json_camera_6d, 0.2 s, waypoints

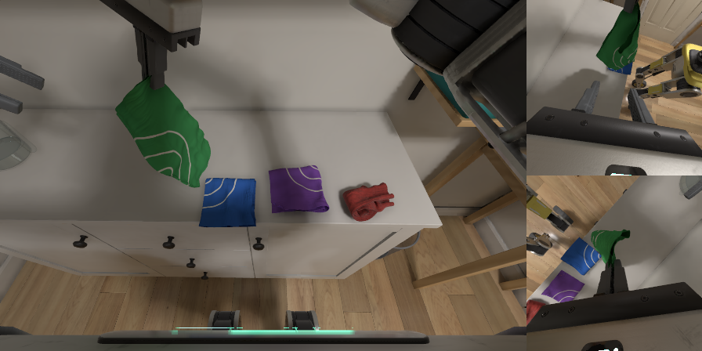R -162 -145 319, -34 55 76, -80 -60 7, 3. L -365 -127 328, 74 35 57, 6 81 -58, 51. Base. Head 0 54. Camera 1286, 0 -58 -81
{"right": {"position": [-0.162, -0.145, 0.319], "rotation": [-0.494, 0.587, -0.642, -0.799, -0.597, 0.070], "gripper": 0.003}, "left": {"position": [-0.365, -0.127, 0.328], "rotation": [0.670, -0.464, -0.579, 0.060, 0.812, -0.581], "gripper": 0.051}, "base": [0.000, 0.000, 0.000], "head": [0.000, 0.948]}

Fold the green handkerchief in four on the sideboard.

{"right": {"position": [-0.162, -0.145, 0.318], "rotation": [-0.494, 0.587, -0.642, -0.800, -0.596, 0.070], "gripper": 0.003}, "left": {"position": [-0.365, -0.127, 0.328], "rotation": [0.671, -0.465, -0.578, 0.062, 0.812, -0.581], "gripper": 0.051}, "base": [0.000, 0.000, 0.000], "head": [0.001, 0.948]}
